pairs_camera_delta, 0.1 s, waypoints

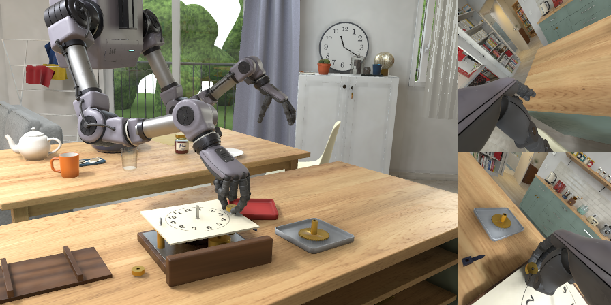R 5 120 1036, -3 97 22, 82 15 -55, 16, tips 15 31 124, 22 64 126, 5 60 125, -11 40 62, -27 38 56. L 172 -118 1698, -2 97 23, -95 -9 29, 96, tips 15 12 123, 26 -105 124, 5 -106 125, -16 -106 122, -40 -102 103. Base. Camera 1301, 2 -97 -23

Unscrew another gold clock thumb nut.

R: position x=+1 y=+0 z=+1 rotation rx=+1.4 ry=-36.3 rz=-8.4 grip=-15 thumb thumb_x=+2 thumb_y=+18 thumb_z=-6 index index_x=-1 index_y=-14 index_z=-4 middle middle_x=+0 middle_y=-11 middle_z=-5 ring ring_x=+0 ring_y=+0 ring_z=-4 little little_x=+0 little_y=+0 little_z=-2 | L: position x=+0 y=-1 z=+1 rotation rx=+0.1 ry=+0.0 rz=+0.0 | base forward=+0 left=+0 turn_left=+0.1
